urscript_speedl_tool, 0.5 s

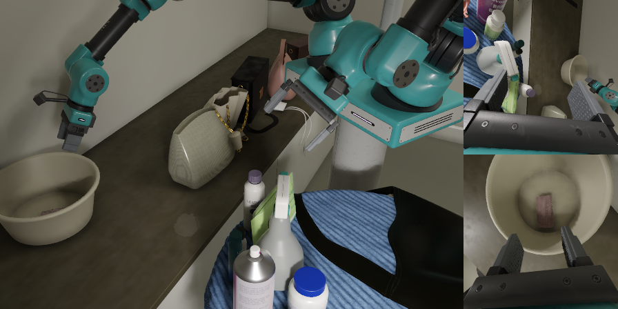R -452 654 1053, -41 88 -25, -47 3 88, 60. L 109 418 724, -67 69 -26, -71 -51 49, 94. Camera 903, 0 55 83, 100 0 0

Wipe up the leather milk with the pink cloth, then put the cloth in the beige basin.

speedl(in_tool([-0.083, -0.005, -0.097, 0.06, -0.18, -0.04]), a=5) # right
rq_move(92) # right
speedl(in_tool([0.000, 0.000, 0.000, 0.00, 0.00, 0.00]), a=5) # left
rq_move(0) # left
